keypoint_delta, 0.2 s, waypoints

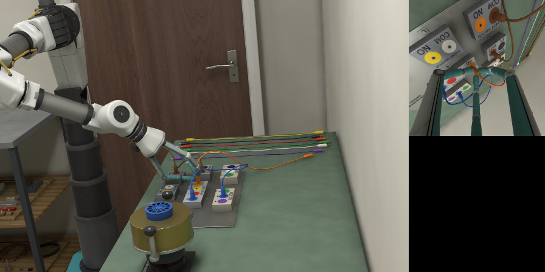R -93 604 1497, 65 73 20, 66 -68 32, 12, tips 0 -16 199, 9 4 198, -10 4 198. Base. Camera 664, -3 31 95, 99 11 0

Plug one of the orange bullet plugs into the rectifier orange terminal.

R499506500508493505492509497i490499497m509498497 B500500500
